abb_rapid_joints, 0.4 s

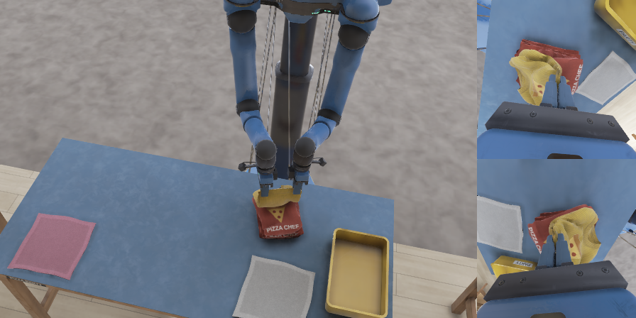R joints -24 21 91 0 -104 -85, 540 -13 205, 13 5 -99, -94 -31 -14, 7. L joints -15 10 107 -2 -108 -57, 500 109 206, 15 -1 -99, 94 31 14, 7. Torso joints 783. Base. Camera 1615 104 1691, -63 -13 -77, -22 98 1
T_ROB_R: MoveAbsJ [-23.9,20.8,91.2,-0.2,-104.1,-84.6], vmax, fine, tool0;
T_ROB_R: g_MoveTo 7.4;
T_ROB_L: MoveAbsJ [-15.1,9.9,106.9,-1.7,-107.9,-57.3], vmax, fine, tool0;
T_ROB_L: g_MoveTo 6.9;
Set_torso [783.5];
Set_base [0.0,0.0,0.0];

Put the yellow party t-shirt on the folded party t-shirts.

T_ROB_R: MoveAbsJ [-23.2,25.6,80.1,1.0,-100.7,-84.9], vmax, fine, tool0;
T_ROB_R: g_MoveTo 4.7;
T_ROB_L: MoveAbsJ [-12.7,13.8,97.6,0.1,-106.0,-59.1], vmax, fine, tool0;
T_ROB_L: g_MoveTo 4.6;
Set_base [0.0,0.1,0.0];
